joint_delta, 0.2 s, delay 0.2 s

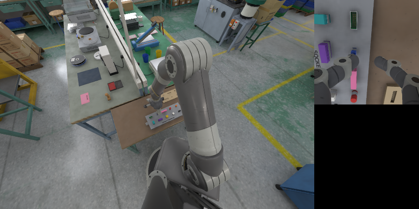R joints -43 39 3 118 -11 27 -4, 391 330 71, 0 0 -100, 70 72 0, 26, tips 0 -26 176, 30 124 157, 0 24 178, -30 125 157. Torso joints 831. Base. Head 20 60. Camera 4 181 883, 47 17 -87, 34 -94 0

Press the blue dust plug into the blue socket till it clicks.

R498520499495503482507500t500499500i500501500m500500500r500499500 B500500500
